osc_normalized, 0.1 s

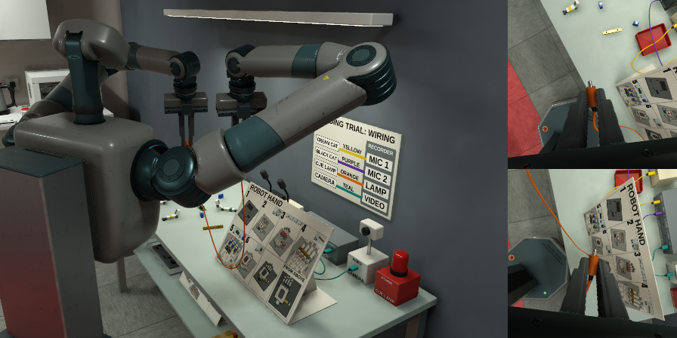R 403 -188 1265, 21 16 -96, 64 -77 1, 13. L 472 40 1231, 20 16 -97, 64 -77 1, 13. Base. Camera -633 -767 1638, 84 43 -34, 46 -89 1

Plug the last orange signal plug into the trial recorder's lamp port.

[0.059, -0.103, 0.083, 0.020, -0.033, -0.071, 1.00, 0.042, 0.062, 0.121, 0.019, -0.039, -0.072, 1.00, 0.000, 0.000, 0.000]
